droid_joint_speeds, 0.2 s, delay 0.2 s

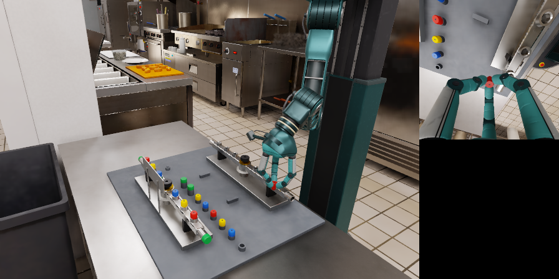R joints -40 13 111 -28 -90 -141, 430 224 118, 7 4 -100, -99 12 -6, 11, tips 0 -13 151, 13 7 152, -12 7 151. Torso joints 637. Base. Camera 937 762 571, -44 -80 -41, -88 48 0

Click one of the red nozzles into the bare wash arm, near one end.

[-0.05, -0.11, 0.20, -0.03, -0.10, -0.01, 0.86, 0.000, -0.006, 0.006, 0.010, 0.005, 0.012, -0.010, 0.005, 0.013, 0.000, 0.000, 0.000, 0.00]
